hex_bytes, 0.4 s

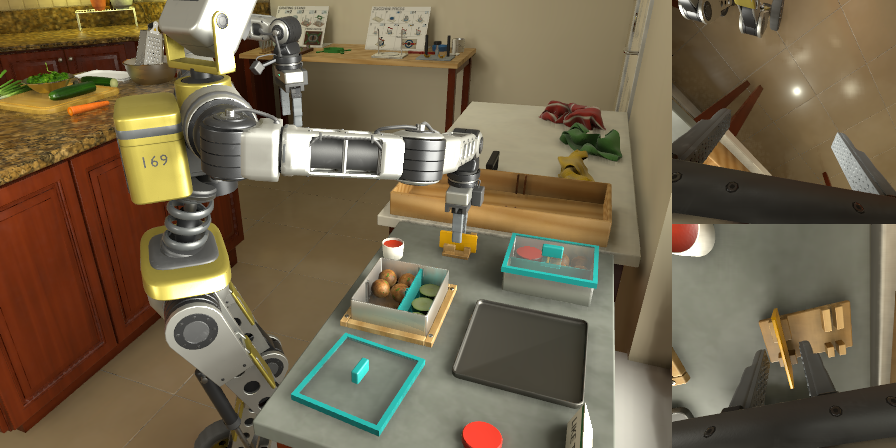R 255 584 1092, 0 100 0, 40 0 92, 34. L -127 388 1388, 0 100 0, -32 0 95, 110. Base. Camera 637, -2 45 89, 100 4 0

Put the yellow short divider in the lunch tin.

800803808800800800FFF800800800800800800000800800800
